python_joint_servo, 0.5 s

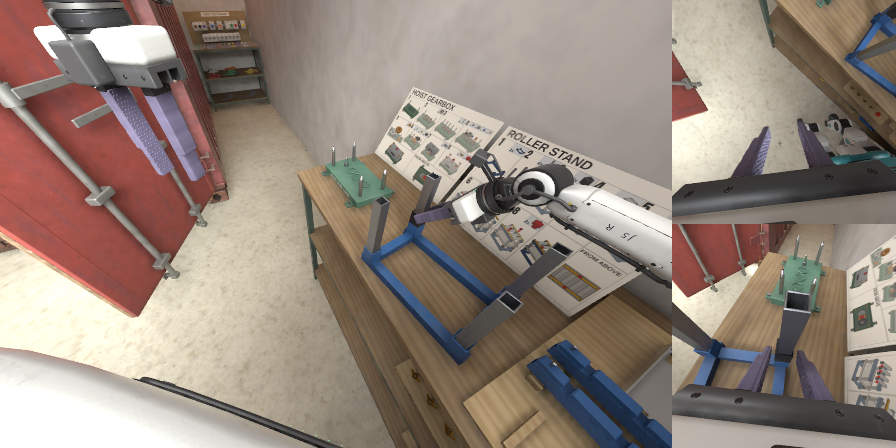R joints 75 37 -79 82 -97 50 -8, 642 -97 112, 43 49 -76, 75 -66 0, 46. L joints 127 65 -94 104 -67 114 -137, 380 340 339, 0 0 -100, 0 -100 0, 50. Torso joints 394. Base. Head 15 45. Camera 148 22 525, 68 19 -71, 27 -96 0
right.servo_j([1.302, 0.653, -1.375, 1.426, -1.699, 0.867, -0.135])
right.gripper.move(0.046)
left.servo_j([2.213, 1.133, -1.642, 1.811, -1.162, 1.989, -2.385])
left.gripper.move(0.050)
torso.move(0.394)
base.move(0.000, 0.000, 0.000)
head.move(0.270, 0.790)

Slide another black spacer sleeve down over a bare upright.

right.servo_j([1.390, 0.848, -1.364, 1.655, -1.759, 1.043, 0.214])
right.gripper.move(0.049)
left.servo_j([2.214, 1.132, -1.642, 1.812, -1.161, 1.989, -2.383])
